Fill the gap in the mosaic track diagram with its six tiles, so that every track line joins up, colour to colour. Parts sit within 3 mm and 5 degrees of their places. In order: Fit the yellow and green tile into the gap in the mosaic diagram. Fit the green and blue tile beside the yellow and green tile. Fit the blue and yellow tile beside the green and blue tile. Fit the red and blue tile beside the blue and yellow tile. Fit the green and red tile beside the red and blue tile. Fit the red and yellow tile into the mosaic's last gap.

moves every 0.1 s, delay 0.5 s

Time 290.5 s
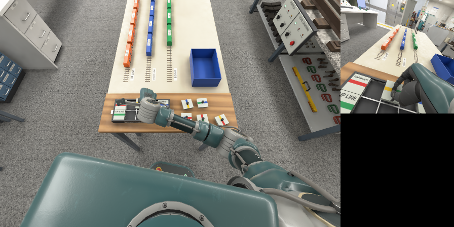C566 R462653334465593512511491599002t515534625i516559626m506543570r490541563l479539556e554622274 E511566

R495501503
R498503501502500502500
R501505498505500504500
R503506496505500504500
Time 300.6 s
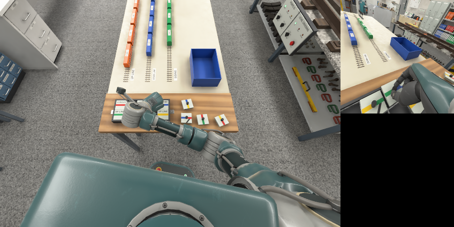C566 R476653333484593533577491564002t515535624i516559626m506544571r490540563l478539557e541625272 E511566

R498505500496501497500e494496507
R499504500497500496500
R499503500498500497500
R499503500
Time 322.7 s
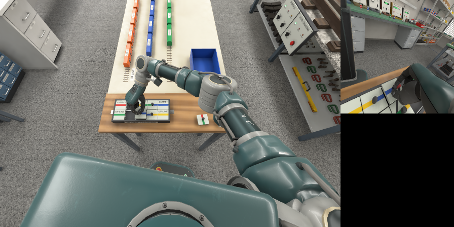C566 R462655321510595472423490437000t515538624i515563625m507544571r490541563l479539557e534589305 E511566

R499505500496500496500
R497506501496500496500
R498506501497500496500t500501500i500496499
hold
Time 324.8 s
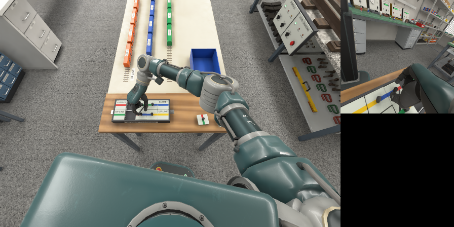C566 R467651321512595470423490438014t516528624i515570625m507544572r490540564l479539558e540589305 E511566

R557502488512509507500e567497456
R557502489512509506500e560495451
R557503489512508505500e554492446
R556503489513508505500e548489442
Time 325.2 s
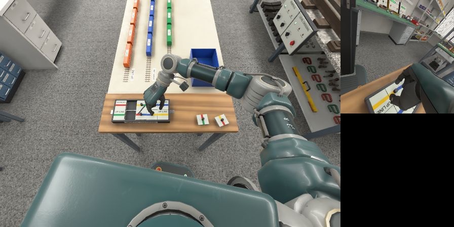C566 R486646318501599484417492445015t515525624i515568625m507544573r490540566l478539559e566586302 E511566

R556504489513509505500e541487440
R553506490512509504500
R543513494510506502500
R531519499507504501500
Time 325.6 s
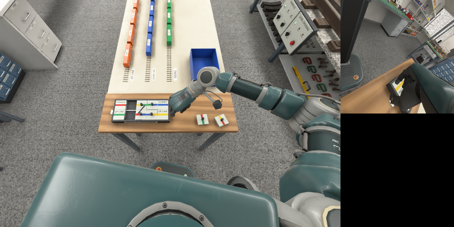C566 R510647315489599503411492455015t515525624i515568625m506543574r490540566l478539559e596585283 E511566

R517518502
R507513503
R501507502
R500503500
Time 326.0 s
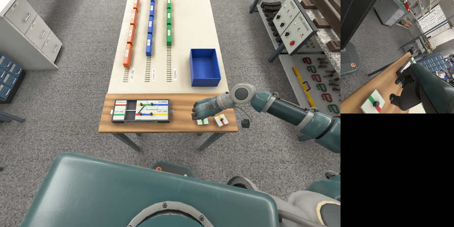C566 R533650312484596523406493466015t515525624i515568625m506543574r490540566l478539559e614580258 E511566

hold
hold
hold
hold
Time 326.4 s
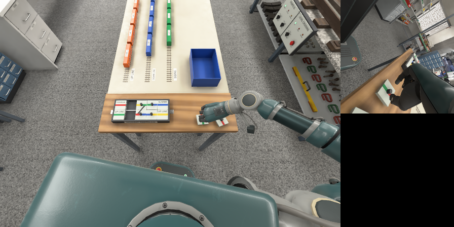C566 R540657313484595528406493468015t515525624i515568625m506543574r490540566l478539559e616581251 E511566

hold
R497499499
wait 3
R499505502
R499510504
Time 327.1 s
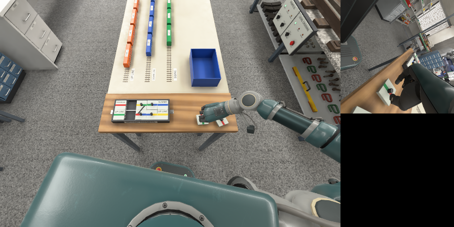C566 R541657313484595528406493468015t515525624i515568625m506543574r490540566l478539559e616581251 E511566

R498512504
R497510503
R497506501
R498503500
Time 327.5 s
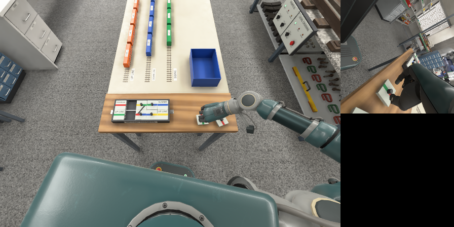C566 R540657313484595528406493467015t515525624i515568625m506543574r490540566l478539559e615581251 E511566

hold
hold
R499500499
hold
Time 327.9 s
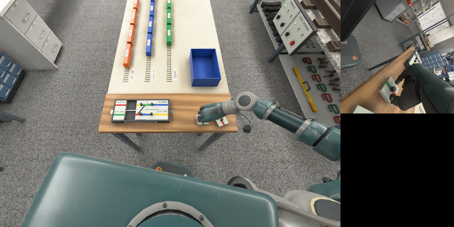C566 R540662315484595527406493468015t515525624i515568625m506543574r490540566l478539559e614584253 E511566

Rt500502500i500497500
Rt500504500i500495500
Ri500495500
Rt500504500i500495500
Rt500504500i500495500
Ri500494500
Rt500503500i500494500
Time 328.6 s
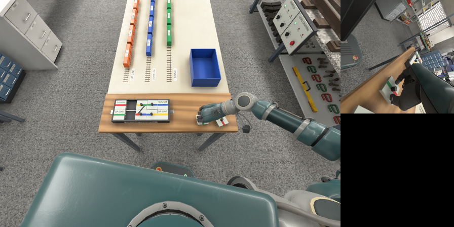C566 R540662315484595528406493468015t515526624i515567626m506543574r490540566l478539559e613584253 E511566

Rt501504500i501494500
Rt500499500i500498499
Rt501502499i501496498m500500499r500500499
R499499500m500500498r500500498l501500499
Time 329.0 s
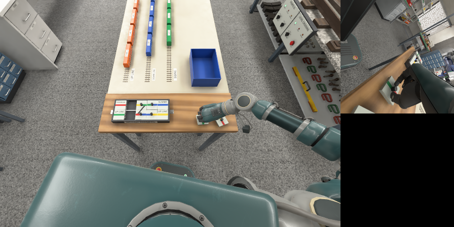C566 R540663315484595528406493468007t515531624i516561626m506544574r490540566l478539559e613584253 E511566

R499496500t501504499i501496499m500500497r500500497l501500498
R499491500
R499485499
R499480499
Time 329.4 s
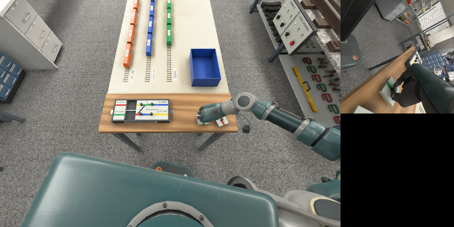C566 R540662315484595528406493468003t515532625i516557626m506544574r490540566l478539559e613584253 E511566

R499482499e505489499
R499487499
R499492500
hold
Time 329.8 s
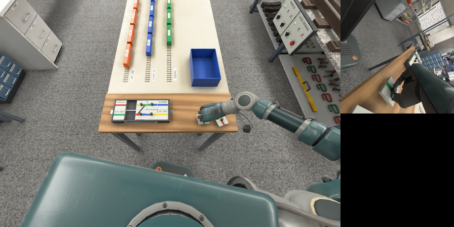C566 R540661315484595528406493467003t515532624i516556626m506544571r490540563l479539557e614583253 E511566

hold
hold
R498500499
Re501495503
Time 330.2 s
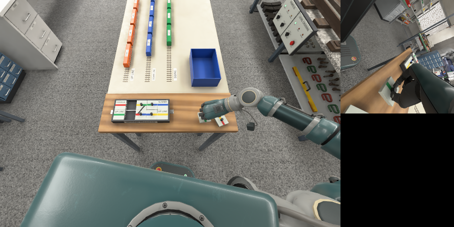C566 R540654315484595528406493468003t515532624i517556626m506544571r490540563l479539557e616579253 E511566

Re502490505
R498498500
R494495499
R488490499500502500500
R478483501500507500500
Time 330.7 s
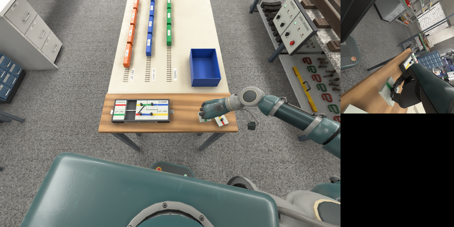C566 R540653315484595528406493468003t515531624i517556626m506544571r490540563l479539557e616579253 E511566

R470481501500513500500
R466486501500517500500
R464492501500519500500e495500515
R464494501501520500500e491504518
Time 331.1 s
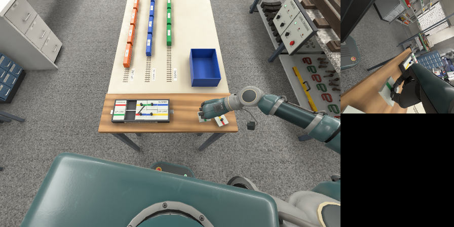C566 R539652315484595527406493468003t515531624i517556626m506544571r490540563l479539557e616577255 E511566

R462496501501521500500
R461498500500522500500
R460499502500523500500
R455500503501526500500
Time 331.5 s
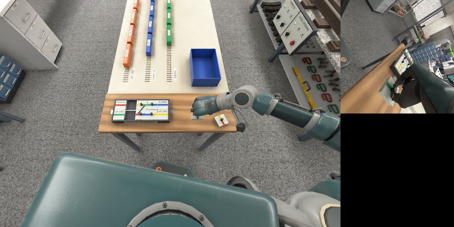C566 R528646316489595530401494484003t515531624i517556626m506544571r490540563l479539557e615576258 E511566

R446501504501531500500
R440500505501535500500
R439499506500536499500e412553519
R439500505500536499500e405539517
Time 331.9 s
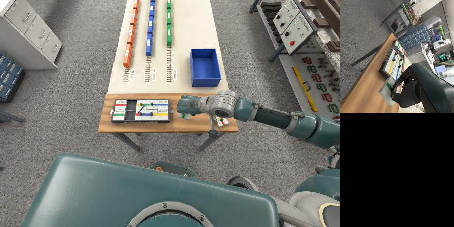C566 R512644316499595532401494515003t515532624i517556626m506544571r490540563l479539557e609583265 E511566

R439501505500535499500e401527511
R440501504500534499500e403513509
R440502503500534499500e409492518
R448508503500526499500e428483517
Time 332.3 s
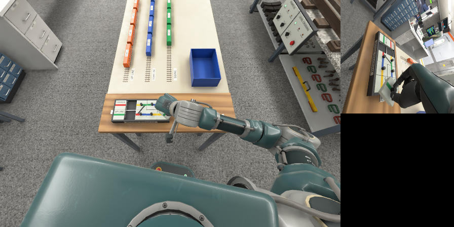C566 R491644318513595529417494555003t515532624i517556626m506544571r490540563l479539557e585609272 E511566

R461516503500514499500e451488504
R476520501500506499500e472495497
R487516499e487497499
R495509499e497496503
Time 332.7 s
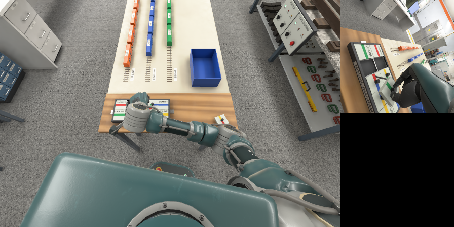C566 R466644320526595518456495590003t515532624i517556626m506544571r490540563l479539557e544621277 E511566

R499504500e501496506
R500502500e502497505
R500500499500500501500
hold
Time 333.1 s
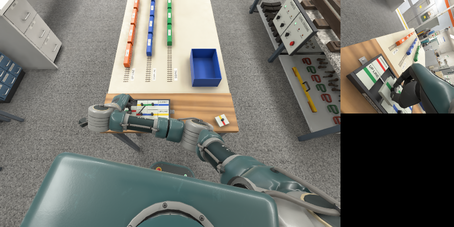C566 R449650321532594510481496598003t515532624i517556626m506544571r490540563l479539557e521616281 E511566

hold
hold
hold
R501500499
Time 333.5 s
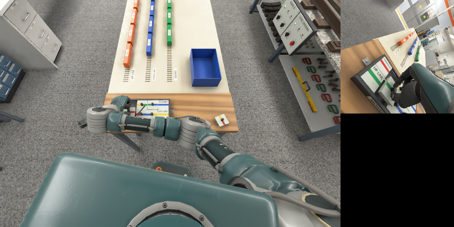C566 R447653321531594511481495598003t515532624i517556626m506544571r490540563l479539557e520614282 E511566

hold
R501500499
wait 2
R500500499
R500503498499500501500
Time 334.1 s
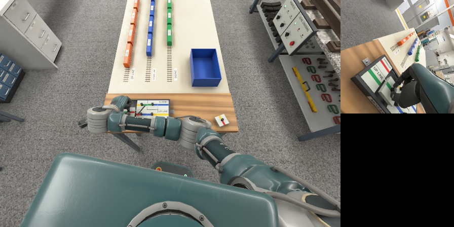C566 R447653321531595511481495598003t515532624i517556626m506544571r490540563l479539557e520614282 E511566

R500506497498500502500
R500506497497500503500
R500505498496500504500
R500504499497500503500
R501503500
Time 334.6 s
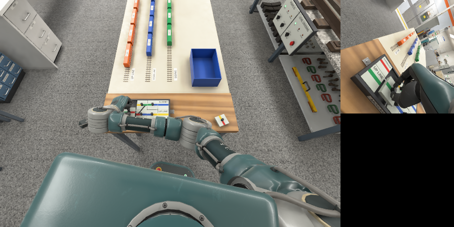C566 R447653321531595510481495598003t515532624i517556626m506544571r490540563l479539557e520615282 E511566

R503502502
R504501503
R501502501502500498500
R498504498504500496500
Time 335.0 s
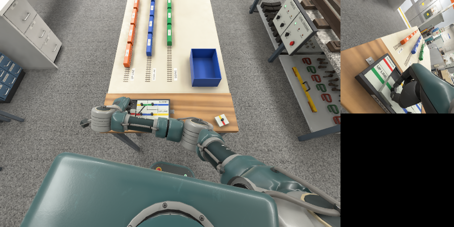C566 R447656320526596506481499598003t515532624i517556626m506544571r490540563l479539557e522616281 E511566

R497505496505500496500
R498505496504500497500
R499503497
hold
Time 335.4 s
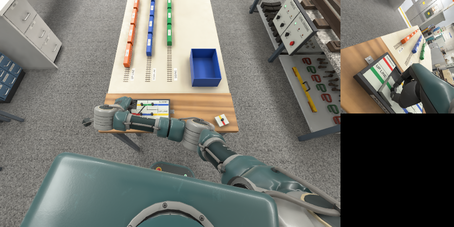C566 R448657321526596505481500598003t515531624i517556626m506544571r490540563l479539557e523616281 E511566

hold
R500500499t501502500i500498500
Rt500499500i500499500
R500499499i500501500
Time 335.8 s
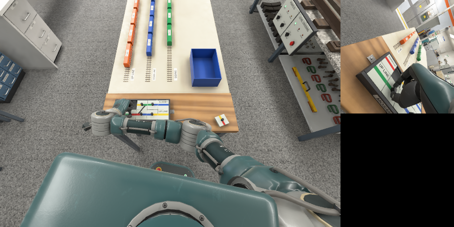C566 R447659321531594511481495598003t515532624i517556626m506544571r490540563l479539557e520616280 E511566

R500498499t500498500i500502500
R500496499t500498500i500503500
R501493499t500497500i500503500
R505488499t500493500i499510499m500500501r500500501l500500501
R512483499500499501500t501495500m500500502r500500502l500500502
R523477499500496502500t501499500i499507500e529498510
R534476498499492504500t500501500m500500502r500500502e546498511
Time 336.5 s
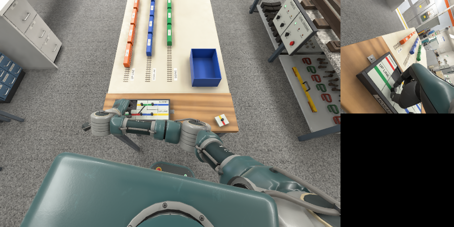C566 R447658321531594511481495598005t515530624i516557626m506544571r490540563l479539557e520616280 E511566

R546483499498486507500e566500506
R556491498497482508500e583499498
R560497498497481509500e590492490
R559500498496480509500e590483483
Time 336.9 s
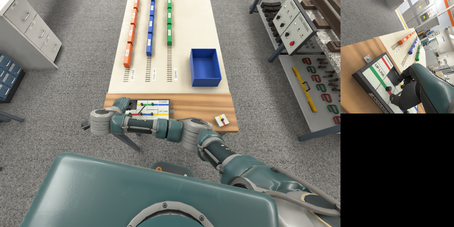C566 R450653320530595511481495598015t515524624i516566625m506544572r490540564l479539558e523616281 E511566

R559501499495480508500e587474478
R559501499494480508500e581465473
R558501499494481507500e573456472
R557502499493481507500
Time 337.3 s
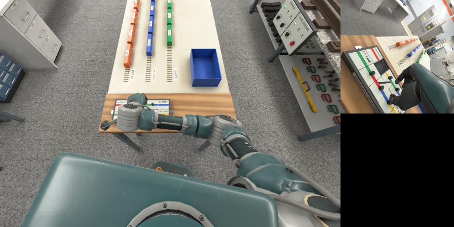C566 R468646320519597513463495593016t515525624i515569626m506544574r490540566l479539559e550615284 E511566

R553502500493482506500
R549502502493484506500
R547502502493485505500
R546502502493486504500e518478483
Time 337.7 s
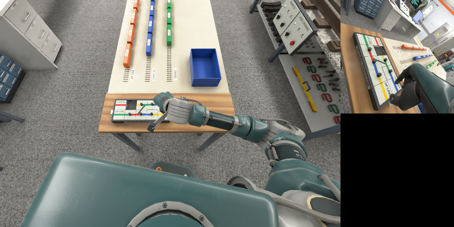C566 R493647320503599510437494578016t515525624i515569626m506544574r490540566l479539559e587605275 E511566

R545502501493485503500e511492483
R548502499492483503500
R553502500491481504500
R555503500491480504500
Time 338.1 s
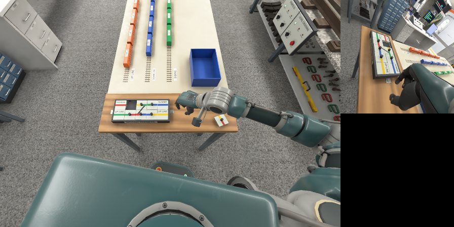C566 R518648319491600498418494557016t515525624i515569626m506544574r490540566l479539559e611581264 E511566

R553504499491481503500
R543511495493486502500
R531518493495491500500
R518519492
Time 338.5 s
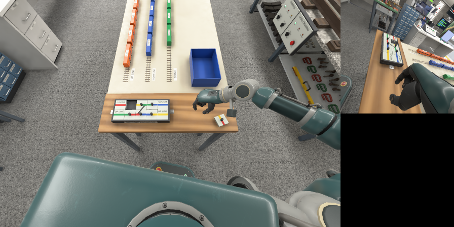C566 R536648319488598486408495540016t515525624i515569626m506544574r490540566l479539559e614578259 E511566

R508514494499498499500
R502508496
R499503498
hold
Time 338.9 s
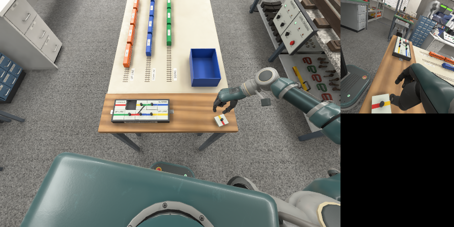C566 R559650319488595472402492516016t515525624i515569626m506544574r490540566l479539559e613579259 E511566

R499500499
hold
hold
hold
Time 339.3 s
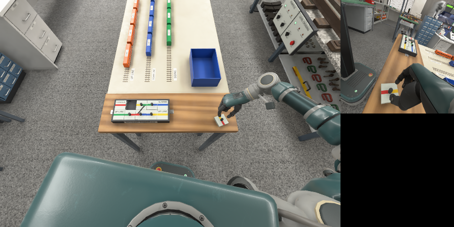C566 R565657316490595469401493512016t515525624i515569626m506544574r490540566l479539559e612581260 E511566

hold
hold
R498499500
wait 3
R498504497e500499501
R498509496
R499510496
